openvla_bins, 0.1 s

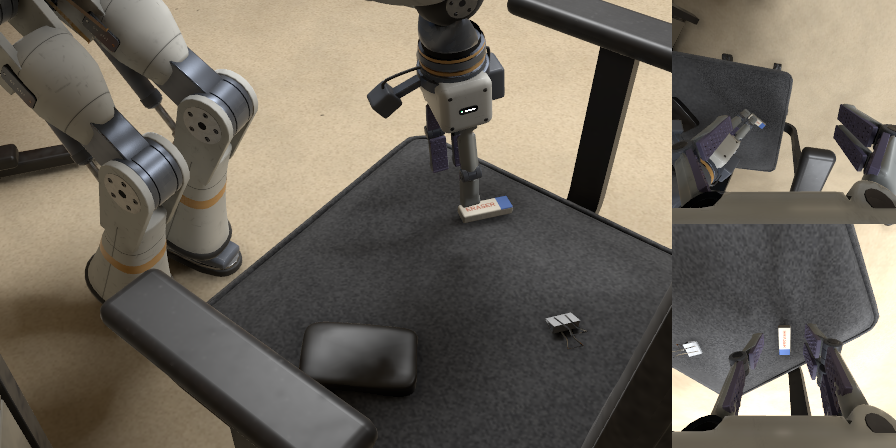R 134 -56 891, 15 67 73, -23 -69 69, 52. L 109 -268 889, 4 71 70, 51 -62 59, 120. Camera 1133, -4 -71 -71

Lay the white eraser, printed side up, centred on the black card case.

135 130 133 128 128 128 109 128 128 128 128 128 128 255
